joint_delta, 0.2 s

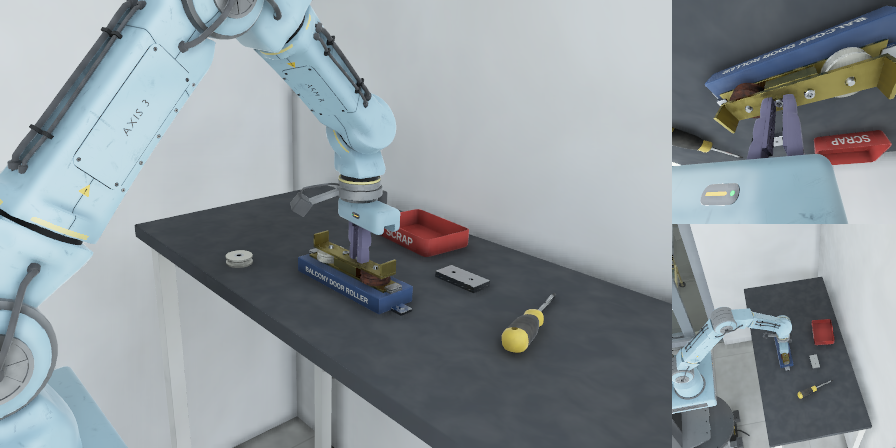R joints -2 34 8 97 -21 58 4, 585 68 63, -1 0 -100, 12 99 0, 10. Torso joints 433. Base. Camera 9 -577 412, 60 73 -33, 77 -63 1

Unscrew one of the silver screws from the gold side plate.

R560503585506439502261497 B500500500
